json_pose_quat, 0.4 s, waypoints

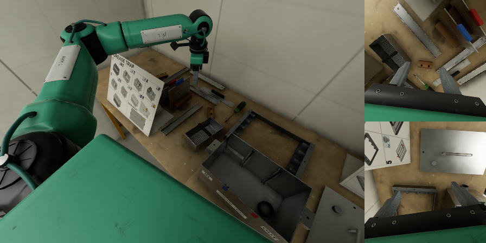R 532 -405 281, 0 -1 -100, -100 -1 0, 110. L 628 280 256, -1 -1 -100, 91 41 -1, 65. Base. Head 31 52. Camera 120 39 644, 53 32 -79, 52 -85 0
{"right": {"position": [0.532, -0.405, 0.281], "rotation": [0.001, 0.710, -0.704, 0.004], "gripper": 0.110}, "left": {"position": [0.628, 0.280, 0.256], "rotation": [0.001, -0.541, -0.841, 0.004], "gripper": 0.065}, "base": [0.000, 0.000, 0.000], "head": [0.549, 0.900]}

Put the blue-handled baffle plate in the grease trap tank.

{"left": {"position": [0.674, 0.355, 0.218], "rotation": [-0.001, -0.220, -0.976, 0.002], "gripper": 0.053}}
